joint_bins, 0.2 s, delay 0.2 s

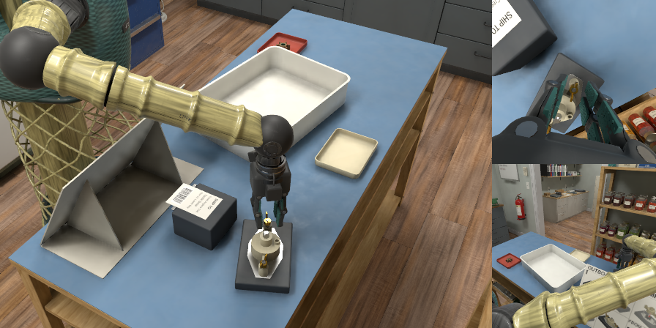R joints 136 62 24 85 -67 -70 -100, 732 -650 89, 0 0 -100, 95 30 0, 34. Torso joints 581. Base. Camera 799 -1484 989, -11 74 -67, 99 14 0

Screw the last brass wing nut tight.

128 128 128 127 128 128 127 0 128 128 128 128
